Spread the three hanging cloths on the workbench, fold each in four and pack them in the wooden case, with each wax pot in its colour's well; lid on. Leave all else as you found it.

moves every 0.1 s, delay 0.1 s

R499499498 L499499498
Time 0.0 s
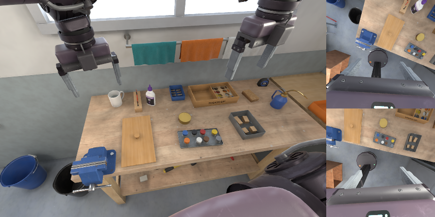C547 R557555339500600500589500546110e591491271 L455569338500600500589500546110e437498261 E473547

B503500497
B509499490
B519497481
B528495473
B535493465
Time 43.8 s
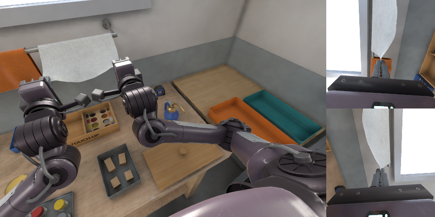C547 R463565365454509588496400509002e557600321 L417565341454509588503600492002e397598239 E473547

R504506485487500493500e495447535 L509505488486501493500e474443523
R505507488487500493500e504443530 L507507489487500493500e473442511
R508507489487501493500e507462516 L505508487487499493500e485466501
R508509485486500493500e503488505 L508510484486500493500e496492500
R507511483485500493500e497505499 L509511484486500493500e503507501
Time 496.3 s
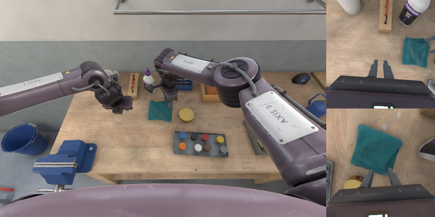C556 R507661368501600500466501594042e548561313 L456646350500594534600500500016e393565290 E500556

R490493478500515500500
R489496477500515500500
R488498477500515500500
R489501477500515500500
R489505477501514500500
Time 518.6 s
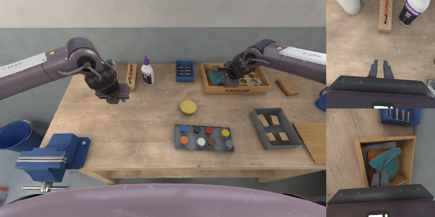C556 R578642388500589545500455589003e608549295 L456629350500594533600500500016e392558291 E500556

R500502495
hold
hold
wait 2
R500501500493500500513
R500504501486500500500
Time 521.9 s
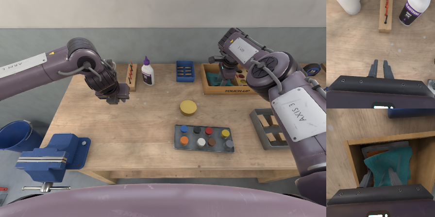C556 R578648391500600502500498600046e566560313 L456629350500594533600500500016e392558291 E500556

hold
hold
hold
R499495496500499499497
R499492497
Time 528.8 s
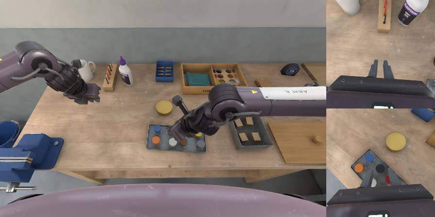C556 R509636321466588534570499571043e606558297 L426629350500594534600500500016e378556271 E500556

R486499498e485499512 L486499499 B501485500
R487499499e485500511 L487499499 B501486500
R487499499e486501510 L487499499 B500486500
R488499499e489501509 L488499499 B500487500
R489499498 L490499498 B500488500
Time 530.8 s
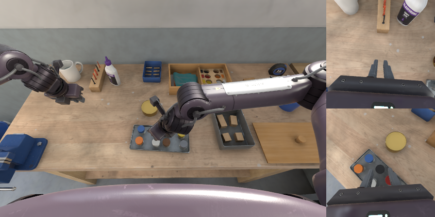C556 R493638322466588534570499571043e589560307 L411629350500594533600500500016e375555263 E500556

R495511503500500501500
R497512502
R499512500
R500512499
R501510498
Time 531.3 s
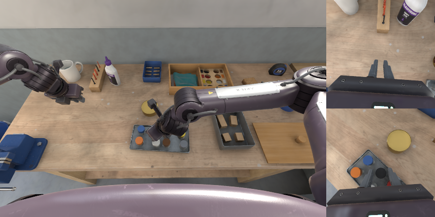C556 R491645323466588534570500571043e588565307 L411629350500594533600500500016e375555263 E500556

R501507498
R501503499
hold
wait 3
R502499499
hold
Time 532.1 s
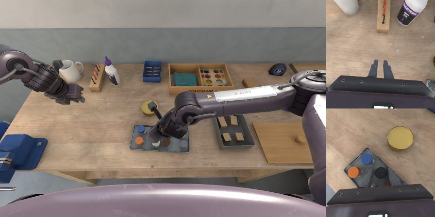C556 R491647323466588534570500571043e588566307 L411629350500594533600500500016e375555263 E500556

hold
hold
R501499499500500500484
hold
hold
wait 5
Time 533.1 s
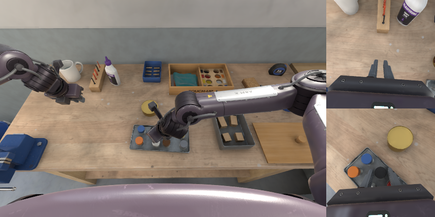C556 R491647323466588534570500571031e588566307 L411629350500594533600500500016e375555263 E500556

hold
hold
R501494499500500500495
R501485499e499492502
R505475504500503500500e502485503
R511467512500506500500e506479502
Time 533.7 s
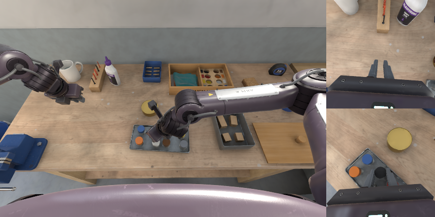C556 R491643323466588534571500571031e589562307 L411629350500594533600500500016e375555263 E500556

R518469522500508500500
R525477529500510500500
R528484534500511500500
R529488535501510500500
R530491536501510500500
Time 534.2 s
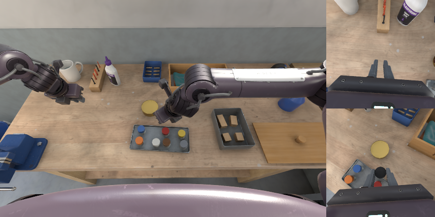C556 R503630338472588539582500557031e597555304 L411629350500594533600500500016e375555263 E500556

R529493536500510500500e510494494
R529495535500510500500e508495495
R530496535501511500500e507496496
R530496536501512500500
R530497536500511500500
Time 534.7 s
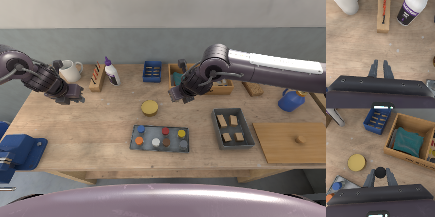C556 R519627358481587545592500540031e601553301 L411629350500594533600500500016e375555263 E500556

R530498536500511500500
R530498536500512500500
R529498535501511500500
R530498535501509500500e495496504
R530499535500508500500
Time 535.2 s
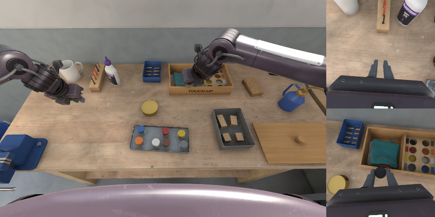C556 R535626379490588547598500520031e600552301 L411629349500594533600500500016e374555262 E500556

R529499535500506500500
R528501535501505500500
R530503535501506500500
R529504535500506500500
R529505534500505500500
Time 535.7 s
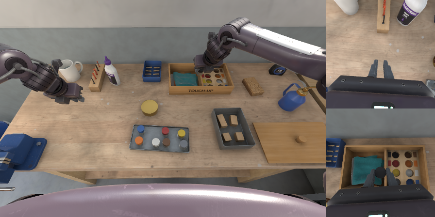C556 R551627399496588548600500508031e594552305 L411628349500594533600500500016e374554262 E500556

R528509532501505500500
R526515530501505500500
R519519522
R509522509
R503517501
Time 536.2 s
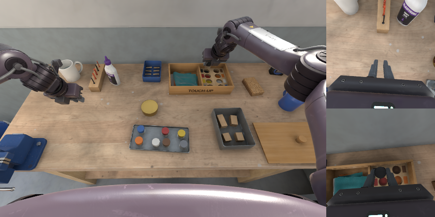C556 R563635415499588548600500501031e582558310 L411629349500594533600500500016e374554262 E500556

hold
R501500497
hold
hold
hold
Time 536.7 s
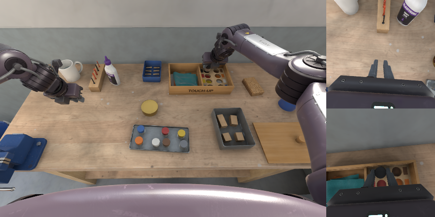C556 R564638415499587549600500501031e581559310 L411628349500594533600500500016e374554262 E500556

hold
R500499497
hold
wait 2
R501502498
R500504498500501500500e489501503
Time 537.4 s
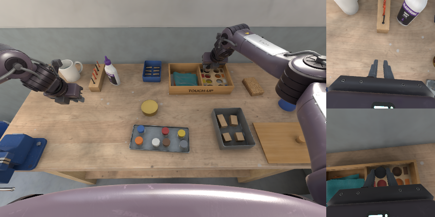C556 R563639415499587549600500501031e581559310 L411628349500594533600500500016e374554262 E500556

R500506497
R500506497
R502506497
R501504498
R501503498
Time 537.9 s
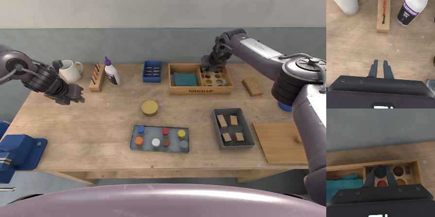C556 R563643415500587548600500500031e579561310 L411629349500594533600500500016e374555262 E500556

hold
hold
R501500497500500500512
hold
hold
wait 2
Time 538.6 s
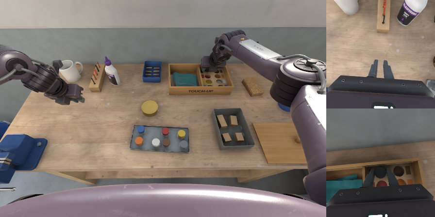C556 R563644415500588548600500500043e579561310 L411629349500594533600500500016e374555262 E500556

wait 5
R501498498
hold
hold
hold
R501490498
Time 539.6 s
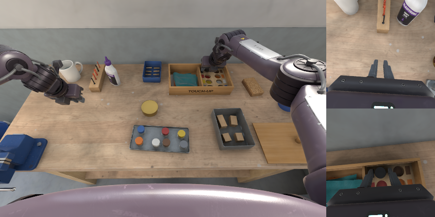C556 R563643415500588548600500500043e579561310 L411629349500594533600500500016e374555262 E500556

R500480496500499500500
R495473487500497500500
R489472476500495500500
R484478467500493500500
R481487462500493500500e527491487
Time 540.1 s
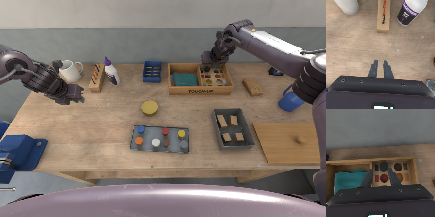C556 R559631406497587548600500507043e592555306 L411629349500594533600500500016e374555262 E500556

R479494461500492500500e522494488
R478498460500492500500e519499488
R478499460500492501500e518499488
R478499459500491501500
R479500459500491500500
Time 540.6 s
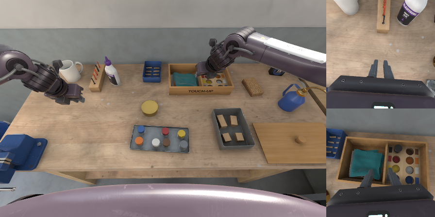C556 R546629385489587548597500522043e605553298 L411629349500594533600500500016e374555262 E500556

R479500460500492500500
R479499460499492500500
R478499460499492500500
R478500460500492500500e505499496
R478500460500491501500e505498496
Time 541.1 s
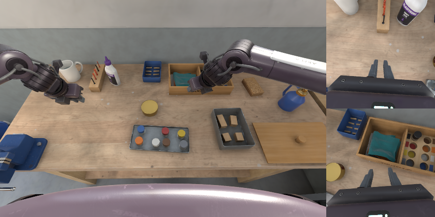C556 R533629361481587545592500539043e610553294 L411629350500594533600500500016e374555263 E500556

R479500460500491501500
R479501460500492500500
R479502460500492500500
R478503460500492500500
R479504460500492500500
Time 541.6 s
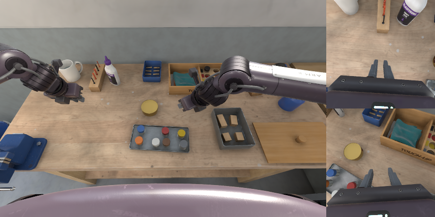C556 R522630341475587543586500551043e611554293 L411628350500594533600500500016e374554263 E500556

R479505460500491500500e494503505
R479505460500491501500e494503505
R479506460500492501500e490506507
R479509460500492500500e487508511
R480510462500492500500
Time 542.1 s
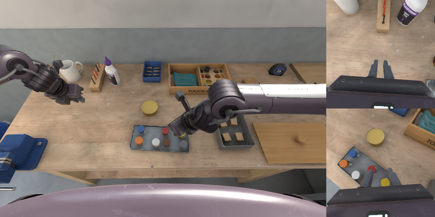C556 R510634320468587538576500565043e606558297 L411629350500594533600500500016e374555263 E500556

R483518467500493500500
R486525473500494500500
R493525484
R499521495
R502512499
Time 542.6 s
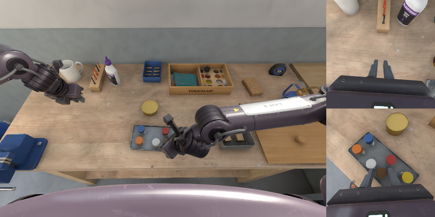C556 R504646309465587535571500571043e602567298 L411629350500594533600500500016e375555263 E500556

hold
hold
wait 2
R500499500
R500500501
hold
